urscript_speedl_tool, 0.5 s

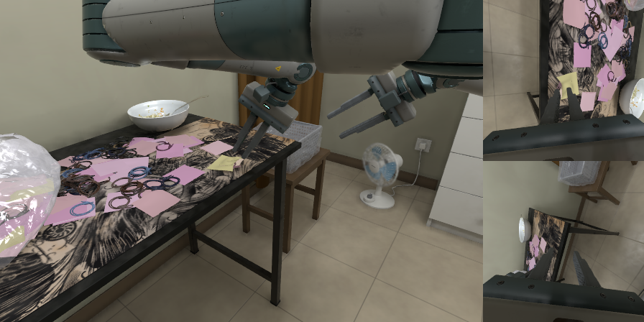R 249 280 744, -69 61 39, 53 79 -31, 50. L -7 328 699, -45 87 22, -78 -50 38, 18. Camera 1136, -1 46 89, 100 2 0

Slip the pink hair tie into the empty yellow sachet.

speedl(in_tool([0.000, 0.000, 0.000, 0.00, 0.00, 0.00]), a=5) # right
rq_move(155) # right
speedl(in_tool([0.004, -0.007, 0.017, -0.13, 0.00, 0.00]), a=5) # left
rq_move(225) # left
